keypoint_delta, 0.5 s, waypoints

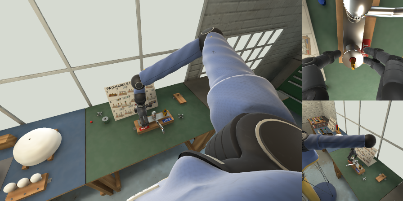R -71 765 529, 0 100 -3, 37 -3 -93, 62, tips 0 -44 169, 15 40 169, -15 40 169. Base. Camera 846, 0 71 70, 100 0 0

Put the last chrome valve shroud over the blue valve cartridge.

R494470498501500497498500505t500502499i500500500m500500500 B500500500
